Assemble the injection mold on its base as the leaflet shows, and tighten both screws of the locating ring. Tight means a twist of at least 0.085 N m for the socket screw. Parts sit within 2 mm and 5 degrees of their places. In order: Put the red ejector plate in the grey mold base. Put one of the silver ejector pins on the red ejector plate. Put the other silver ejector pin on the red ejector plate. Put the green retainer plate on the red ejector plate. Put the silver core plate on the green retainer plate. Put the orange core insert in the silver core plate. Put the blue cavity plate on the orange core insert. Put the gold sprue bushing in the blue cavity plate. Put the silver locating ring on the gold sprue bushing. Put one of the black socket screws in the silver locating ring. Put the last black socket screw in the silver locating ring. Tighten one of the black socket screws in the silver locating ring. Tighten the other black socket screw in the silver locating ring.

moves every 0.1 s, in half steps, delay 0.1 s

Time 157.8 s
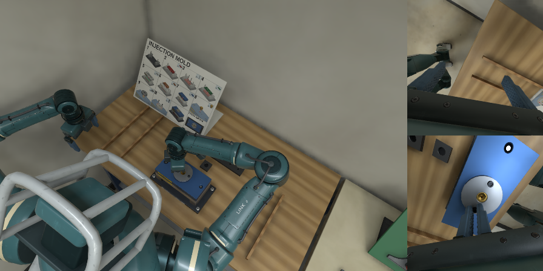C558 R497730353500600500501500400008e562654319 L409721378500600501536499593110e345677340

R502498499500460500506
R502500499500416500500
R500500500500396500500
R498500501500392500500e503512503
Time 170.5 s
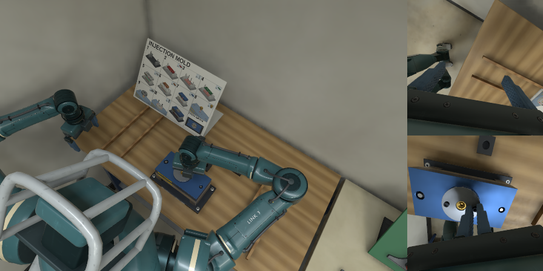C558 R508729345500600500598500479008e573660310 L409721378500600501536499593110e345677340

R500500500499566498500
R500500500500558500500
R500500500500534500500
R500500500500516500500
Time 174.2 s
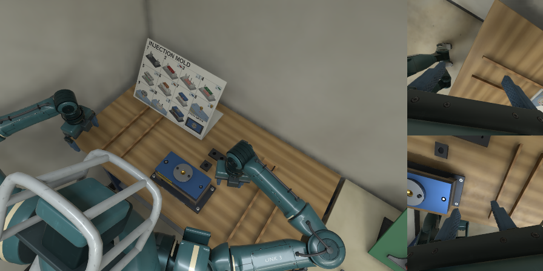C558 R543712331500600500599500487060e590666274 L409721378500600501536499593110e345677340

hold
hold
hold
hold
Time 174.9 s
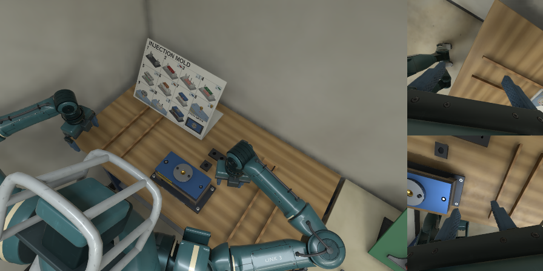C558 R543712331500600500599500487060e590666274 L409721378500600501536499593110e345677340

done
